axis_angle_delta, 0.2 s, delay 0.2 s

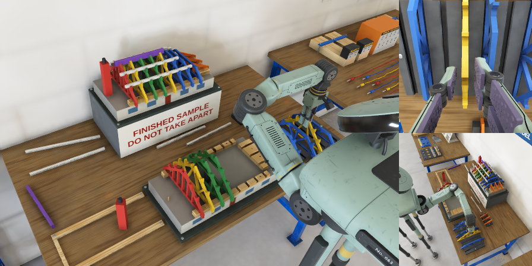R 559 -376 117, 0 0 -100, 1 100 0, 24. Base. Camera -60 701 1062, 57 -46 -68, -58 -81 7

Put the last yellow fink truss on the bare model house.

position: 0.0 0.0 0.0; gripper: 0.0
base: 0.0 0.0 0.0
